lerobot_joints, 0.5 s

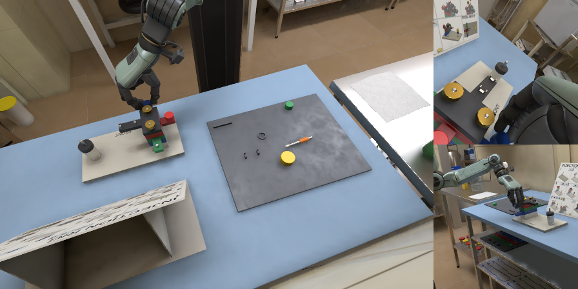R joints -3 -1 106 -31 -86 57, 532 -71 110, -1 1 -100, 54 -84 -1, 17, tips 20 36 148, 31 73 150, 8 71 149, -13 52 67. Torso joints 839. Base. Camera 936 246 600, -51 -14 -85, -20 98 -4
{"j1.pos": -3.2, "j2.pos": -0.8, "j3.pos": 106.2, "j4.pos": -31.4, "j5.pos": -86.2, "j6.pos": 57.4, "grip.pos": 15, "thumb_x.pos": 20.4, "thumb_y.pos": 35.8, "thumb_z.pos": 148.2, "index_x.pos": 31.3, "index_y.pos": 72.9, "index_z.pos": 149.7, "middle_x.pos": 7.8, "middle_y.pos": 71.1, "middle_z.pos": 149.5, "ring_x.pos": -13.4, "ring_y.pos": 52.1, "ring_z.pos": 67.4, "t1.pos": 839.2, "forward.pos": 0.0, "left.pos": 0.0, "turn_left.pos": 0.0}

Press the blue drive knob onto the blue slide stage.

{"j1.pos": -3.1, "j2.pos": -1.2, "j3.pos": 102.8, "j4.pos": -31.6, "j5.pos": -82.8, "j6.pos": 59.4, "grip.pos": 2, "thumb_x.pos": 21.5, "thumb_y.pos": 45.8, "thumb_z.pos": 145.5, "index_x.pos": 30.2, "index_y.pos": 67.8, "index_z.pos": 148.0, "middle_x.pos": 7.6, "middle_y.pos": 66.9, "middle_z.pos": 147.7, "ring_x.pos": -13.4, "ring_y.pos": 51.5, "ring_z.pos": 67.3, "t1.pos": 839.3, "forward.pos": 0.0, "left.pos": 0.0, "turn_left.pos": 0.0}
